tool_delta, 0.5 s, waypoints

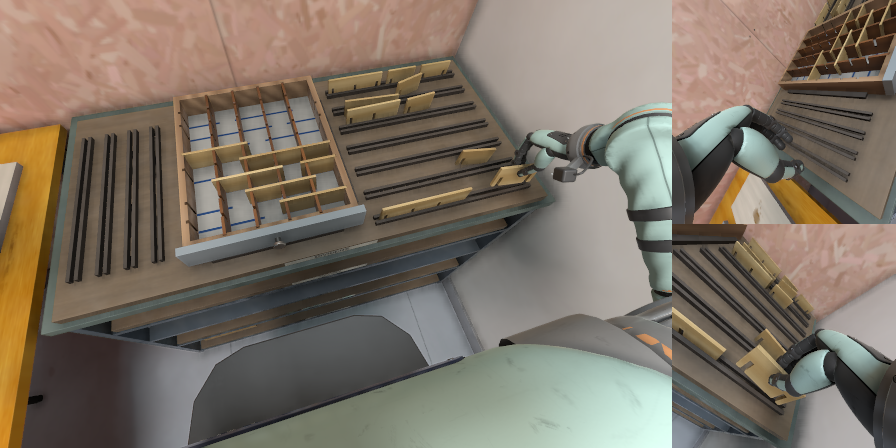R 374 451 352, 1 100 -1, -20 1 98, 1, tips 14 33 104, 19 46 106, 4 46 105. L -470 360 160, 0 100 0, -16 0 -99, 25, tips 13 -20 104, 18 -58 105, 3 -58 105. Base. Camera 588, 3 89 45, 100 -3 0

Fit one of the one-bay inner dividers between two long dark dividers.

R631565474499501498499t503517492i498488495m500495498 L500500500500500500501t500500500i500500500m500500500 B500500500
